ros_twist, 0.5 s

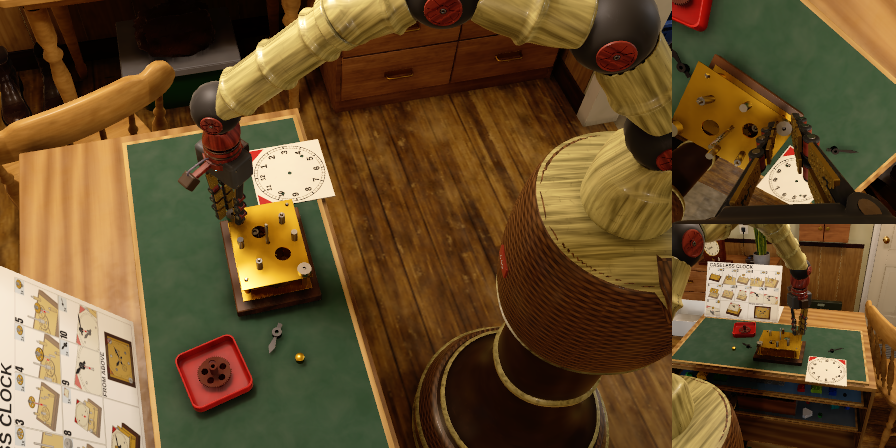R 718 -77 109, 0 0 -100, 78 -63 0, 23. Base. Camera 556 718 1220, -3 -57 -82, -100 1 3

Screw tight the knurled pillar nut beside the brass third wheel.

twist: {linear: {x: 0.001, y: -0.001, z: -0.001}, angular: {x: 0.00, y: 0.00, z: -0.51}}
gripper: {position: 0.038}
cmd_vel: {linear: {x: 0.000, y: 0.000}, angular: {z: 0.000}}
